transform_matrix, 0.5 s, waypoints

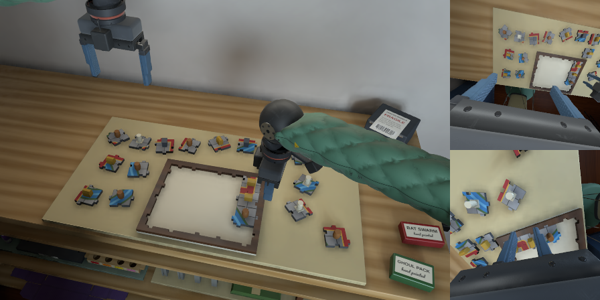R 618 -288 83, 0 0 -100, -100 8 0, 33. L 639 63 321, 0 0 -100, 0 -100 0, 110. Camera 77 -316 733, 69 18 -70, 27 -96 2
right matrix: -0.078 -0.997 0.004 0.618 -0.997 0.078 -0.001 -0.288 0.001 -0.004 -1.000 0.083; gripper: 0.033
left matrix: 1.000 0.000 -0.002 0.639 0.000 -1.000 0.003 0.063 -0.002 -0.003 -1.000 0.321; gripper: 0.110

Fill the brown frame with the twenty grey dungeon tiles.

right matrix: -0.312 -0.950 -0.001 0.706 -0.950 0.312 0.001 -0.366 0.000 0.002 -1.000 0.076
left matrix: 1.000 0.001 -0.001 0.639 0.001 -1.000 0.003 0.063 -0.001 -0.003 -1.000 0.321
